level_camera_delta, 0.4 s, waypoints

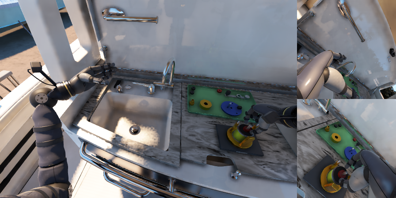R 384 433 279, 0 100 -1, 0 1 100, 18, tips 15 24 124, 15 69 126, 7 45 63, -10 43 56, -22 42 51. L -145 286 409, 100 -7 2, 1 -7 -100, 96, tips 15 12 123, 21 -106 124, 4 -106 125, -13 -107 122, -28 -104 102. Base. Camera 542, 0 72 70, 100 0 0

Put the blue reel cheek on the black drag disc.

R517466524502523510495t500502500i500499500m500499512r500497510l501497509 L500500500 B500500500
